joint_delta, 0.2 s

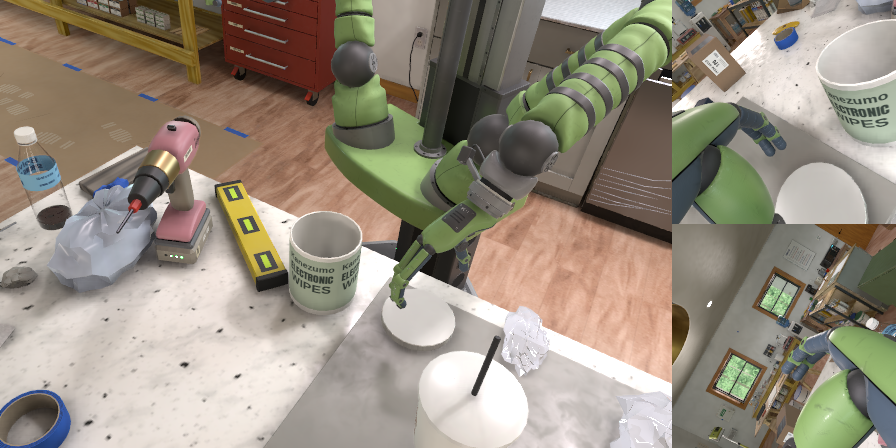R joints -23 -20 1 140 -11 -25 85, 472 -61 409, 40 91 9, 91 -41 0, 118, tips 15 -28 141, 23 110 144, 6 110 144. L joints -44 -16 -57 122 -31 29 -8, 478 433 109, 0 0 -100, -99 11 0, 118, tips 15 28 140, 23 -110 143, 6 -110 143. Torso joints 402. Camera 999 760 717, -52 -56 -65, -77 64 6

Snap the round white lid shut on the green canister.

L517504501513490477512500t500510495i500490495m500490495
